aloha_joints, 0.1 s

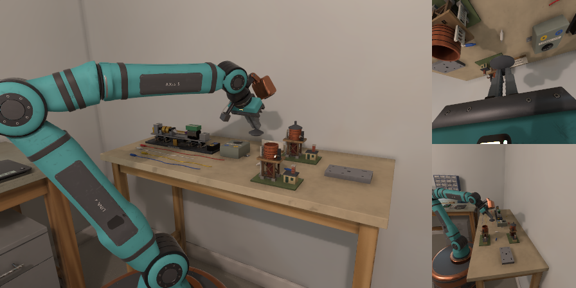R joints 16 -33 125 17 52 -26, 453 -62 168, 63 5 -77, -7 100 1, 8. Camera -340 -675 396, 67 69 -28, 71 -70 -3
[0.286, -0.578, 2.179, 0.293, 0.910, -0.456, 0.07]

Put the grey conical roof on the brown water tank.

[0.484, -0.595, 2.170, 0.336, 0.963, -0.544, 0.00]
